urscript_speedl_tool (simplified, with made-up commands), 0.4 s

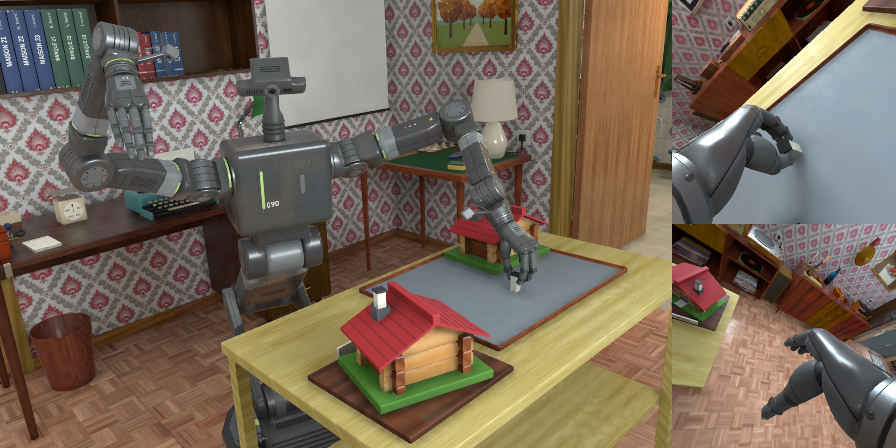R -385 177 1118, 0 100 0, 38 0 -93, 96, tips 15 -12 123, 21 106 124, 4 106 125, -13 107 122, -28 104 102. L 410 602 1342, 0 100 0, -60 0 80, 15, tips 15 -31 125, 24 -61 126, 6 -60 126, -10 -40 66, -22 -39 60. Base. Camera 1445, -2 31 95, 100 7 0

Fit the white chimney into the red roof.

right: speedl(in_tool([0.000, 0.001, 0.000, 0.00, 0.00, 0.00]), a=5)
right: rq_move(0)
right: set_thumb([0.000, 0.000, 0.000])
right: set_index([0.000, 0.000, 0.000])
right: set_middle([0.000, 0.000, 0.000])
right: set_ring([0.000, 0.000, 0.000])
right: set_little([0.000, 0.000, 0.000])
left: speedl(in_tool([-0.002, 0.001, -0.039, 0.00, 0.00, 0.00]), a=5)
left: rq_move(254)
left: set_thumb([0.003, -0.021, -0.007])
left: set_index([-0.002, 0.012, -0.004])
left: set_middle([-0.002, 0.013, -0.005])
left: set_ring([0.000, 0.000, -0.012])
left: set_little([0.003, 0.000, -0.011])
set_base([0.000, 0.000, 0.000])
